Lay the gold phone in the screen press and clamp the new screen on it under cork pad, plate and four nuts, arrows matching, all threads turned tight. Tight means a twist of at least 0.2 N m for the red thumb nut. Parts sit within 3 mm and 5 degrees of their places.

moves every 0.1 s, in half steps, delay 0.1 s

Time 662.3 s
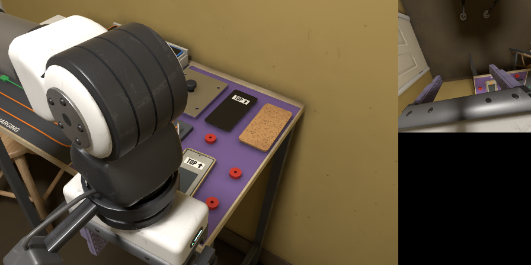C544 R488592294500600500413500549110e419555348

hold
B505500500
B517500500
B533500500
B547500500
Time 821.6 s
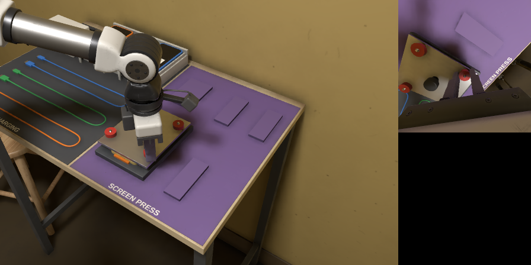C544 R479644384500600500521500402024e391564379

hold
R500502498498546500500
R500502498498592500500
R500502498498614502500
R500502498500616502500
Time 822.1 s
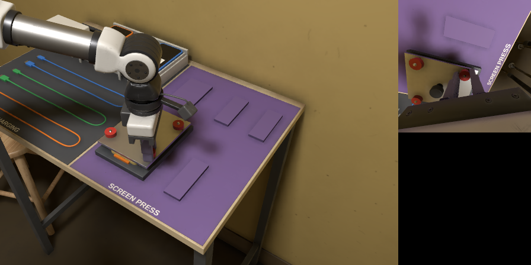C544 R479644384500600500481500402024e390566380

R500502498500616500500
R500502498498618500500
R500502498498618502500
R500502500500618502500
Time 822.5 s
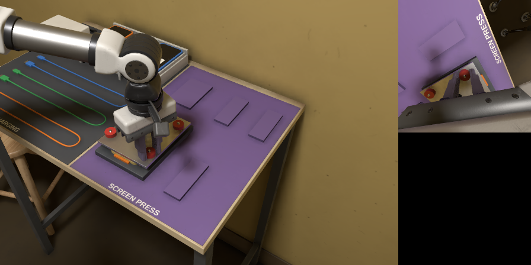C544 R479644384500600500415500447024e390570381

R500502500500616502500
R500500500498612500500
R502500500498588500500e499524504
R502500500500560500500
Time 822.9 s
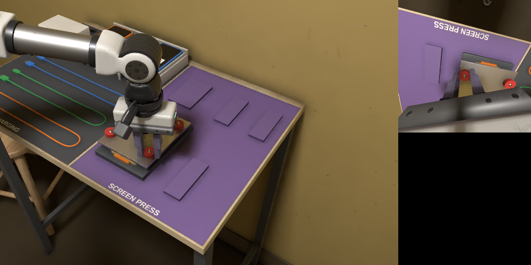C544 R479644384500600499402500521024e389574381

R502500500502532500500
hold
hold
R502500500500502500520
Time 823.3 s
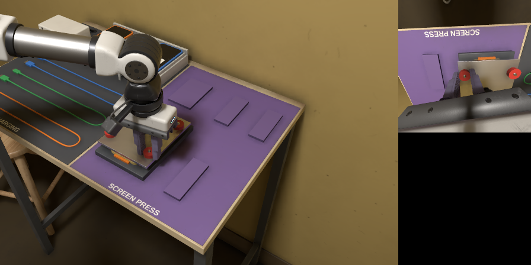C544 R478644384500600500408500539025e389576381

hold
hold
hold
hold
hold
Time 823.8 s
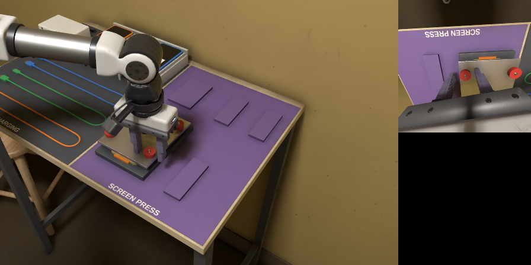C544 R479644384500600500408500539045e389576382

R500498500
R500484500
R500464500
R498438498
R494420493
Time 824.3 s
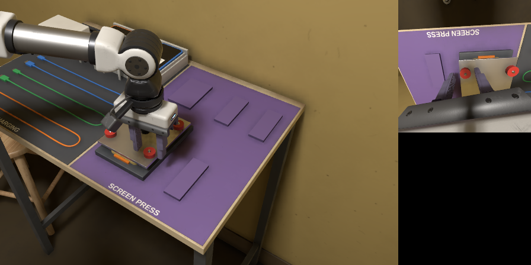C544 R479640384500600500408500539045e389575381

R488412480
R481414469
R475422462
R475430460
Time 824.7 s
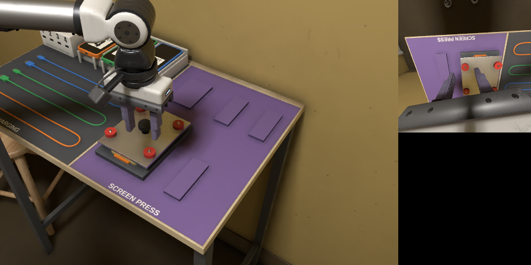C544 R476623380500600501408500539045e386566378

R481448467
R487466478498500500500
R494484491
hold
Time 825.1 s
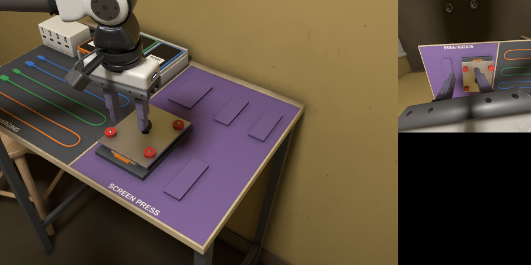C544 R472612374500600500408500540045e382561374

R500500500
hold
hold
hold
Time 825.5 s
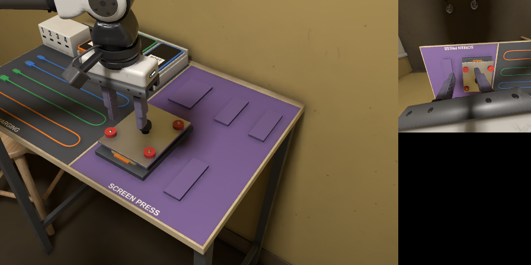C544 R472611373500600500408500540045e382561374

hold
hold
hold
hold
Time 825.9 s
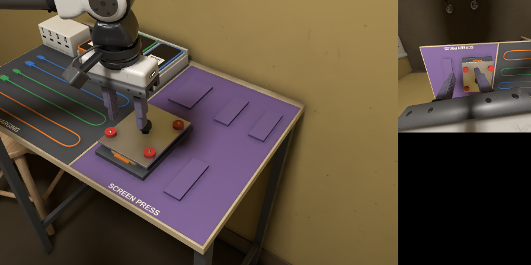C544 R472611373500600500408500540045e382561374

done
